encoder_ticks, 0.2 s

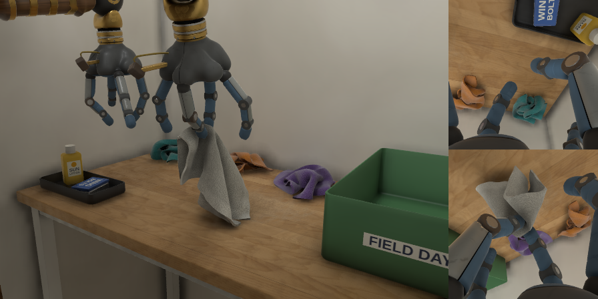R joints 9 -21 -28 114 -11 -79 7, 437 -59 196, 28 5 -96, 94 17 29, 4, tips 0 -11 179, 85 0 180, -1 13 181, -84 0 180. L joints -56 -14 44 107 9 -92 -21, 488 230 185, 8 0 -100, -82 57 -7, 37, tips 0 28 179, 144 0 160, 0 -28 179, -144 0 159. Torso joints 722. Base. Camera -181 -481 339, 83 50 -25, 52 -86 0
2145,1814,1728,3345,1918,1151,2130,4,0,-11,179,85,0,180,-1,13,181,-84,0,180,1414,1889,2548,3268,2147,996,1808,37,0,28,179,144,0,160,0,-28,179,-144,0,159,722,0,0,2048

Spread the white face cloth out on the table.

2145,1814,1728,3345,1919,1150,2129,0,0,-8,178,85,0,180,0,10,179,-84,0,180,1414,1889,2548,3268,2147,996,1808,37,0,29,179,146,0,157,0,-28,179,-146,0,157,722,0,0,2048
